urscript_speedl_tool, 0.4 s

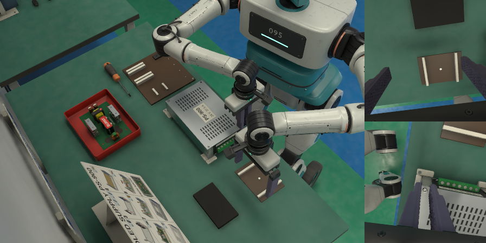R 115 1183 822, 1 100 0, -79 0 -61, 15. L 123 1099 576, 0 100 0, -56 0 83, 128. Base. Camera 1267, -6 81 58, 100 8 0

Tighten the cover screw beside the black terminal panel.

speedl(in_tool([0.000, 0.000, 0.000, 0.00, 0.00, -0.14]), a=5) # right
rq_move(255) # right
speedl(in_tool([0.000, 0.000, 0.000, 0.00, 0.00, 0.00]), a=5) # left
rq_move(0) # left
set_base([0.000, 0.000, 0.000])
